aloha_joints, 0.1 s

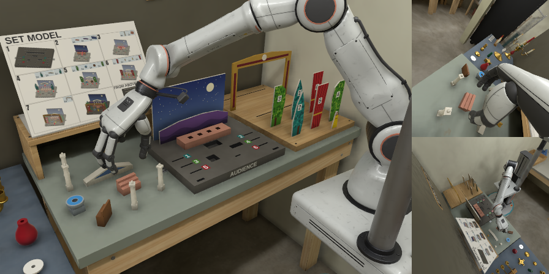R joints -42 31 88 28 51 -100, 487 528 905, 11 1 -99, -18 98 -1, 76, tips 21 18 176, 34 115 178, 9 115 178, -14 57 94, -31 55 85. Torso joints 456. Base. Camera -344 761 1436, 76 -44 -48, -50 -86 1
[-0.732, 0.535, 1.534, 0.490, 0.889, -1.752, 0.56, 0.021, 0.018, 0.176, 0.034, 0.115, 0.178, 0.009, 0.115, 0.178, -0.014, 0.057, 0.094, -0.031, 0.055, 0.085, 0.456, 0.000, 0.000, 0.000]

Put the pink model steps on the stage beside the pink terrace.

[-0.728, 0.578, 1.556, 0.572, 0.846, -1.830, 0.56, 0.021, 0.018, 0.176, 0.034, 0.115, 0.178, 0.009, 0.115, 0.178, -0.014, 0.058, 0.093, -0.030, 0.055, 0.085, 0.456, 0.000, 0.000, 0.000]
